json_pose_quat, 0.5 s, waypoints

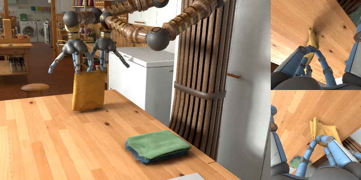R 727 -111 1103, -9 0 -100, -98 20 9, 182, tips 0 -142 158, 13 0 180, 0 60 179, -7 0 177. L 567 -119 1103, 9 0 -100, -97 21 -9, 191, tips 0 151 152, 10 -1 178, 0 -60 179, -9 1 178. Base. Camera 1252 1302 1440, -52 -81 -28, -85 53 3
{"right": {"position": [0.727, -0.111, 1.103], "rotation": [0.032, 0.630, -0.775, -0.029], "gripper": 0.182, "thumb": [0.000, -0.142, 0.158], "index": [0.013, 0.000, 0.180], "middle": [0.000, 0.060, 0.179], "ring": [-0.007, 0.000, 0.177]}, "left": {"position": [0.567, -0.119, 1.103], "rotation": [0.035, -0.628, 0.777, -0.028], "gripper": 0.191, "thumb": [0.000, 0.151, 0.152], "index": [0.010, -0.001, 0.178], "middle": [0.000, -0.060, 0.179], "ring": [-0.009, 0.001, 0.178]}, "base": [0.000, 0.000, 0.000]}

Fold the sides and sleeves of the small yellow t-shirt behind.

{"right": {"position": [0.728, -0.114, 1.144], "rotation": [0.033, 0.630, -0.775, -0.030], "index": [0.001, 0.000, 0.174], "ring": [0.003, 0.000, 0.170]}, "left": {"position": [0.567, -0.123, 1.142], "rotation": [0.034, -0.628, 0.777, -0.027], "index": [-0.003, 0.000, 0.170], "ring": [0.003, 0.000, 0.171]}}
